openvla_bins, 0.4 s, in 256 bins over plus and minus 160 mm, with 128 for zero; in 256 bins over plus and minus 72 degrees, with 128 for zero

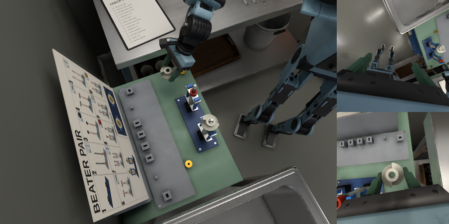R -1 -153 815, -43 51 74, -46 -83 31, 55. L 489 27 380, 2 34 94, -94 -32 13, 110. Base. Camera 1629, -1 -34 -94

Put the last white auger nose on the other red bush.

144 128 58 128 135 147 105 128 128 128 128 128 128 255 128 128 128
